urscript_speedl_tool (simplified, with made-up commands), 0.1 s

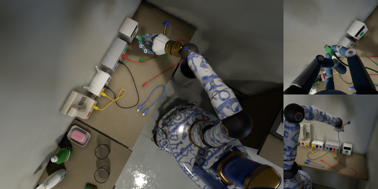R -5 1010 366, -75 52 41, 46 85 -24, 21, tips 0 29 102, 13 1 146, -13 1 146. Base. Camera 1360, -1 99 11, 100 1 0

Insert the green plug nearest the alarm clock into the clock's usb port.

speedl(in_tool([-0.007, 0.149, -0.019, 0.00, 0.00, 0.00]), a=5)
rq_move(245)
set_thumb([0.000, 0.000, 0.000])
set_index([0.000, 0.000, 0.000])
set_middle([0.000, 0.000, 0.000])
set_base([0.000, 0.000, 0.00])
